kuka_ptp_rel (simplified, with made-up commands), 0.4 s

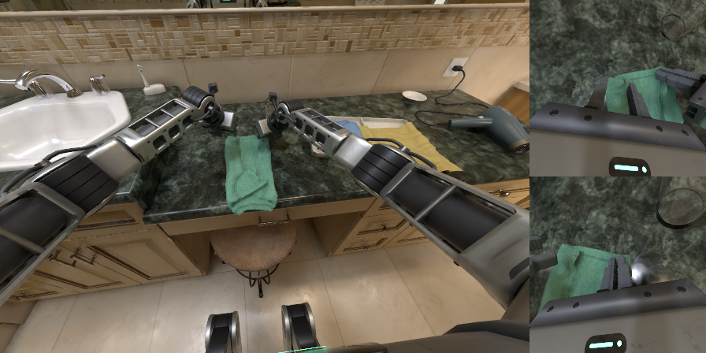R joints 64 7 -56 42 -124 47 -2, 702 -53 20, 56 36 -75, 46 -88 -8, 4. L joints 67 12 -63 55 -132 58 18, 685 61 58, 57 -22 -79, -36 -93 0, 35. Torso joints 316. Base. Head -6 48. Camera 118 -8 433, 67 -7 -74, -10 -99 0

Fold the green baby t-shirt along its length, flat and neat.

R: PTP_REL {A1 -1.72, A2 0.70, A3 6.51, A4 -3.88, A5 14.16, A6 -1.36, A7 -22.59}
R: GRIP(5.9)
L: PTP_REL {A1 0.26, A2 -4.39, A3 -1.26, A4 -4.79, A5 -4.27, A6 -0.80, A7 6.30}
